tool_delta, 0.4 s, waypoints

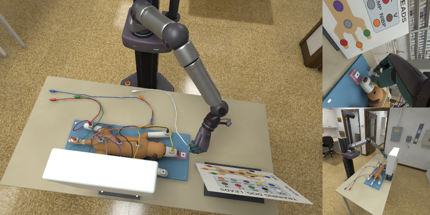R 195 943 247, -53 84 -7, 1 -8 -100, 1, tips 18 35 124, 16 58 125, 7 45 63, -10 43 56, -22 41 51. Base. Camera 1079, 5 90 44, 100 -5 0

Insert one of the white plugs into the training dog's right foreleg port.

R419569543498469496499t500516494i503483493r500501499l500501500
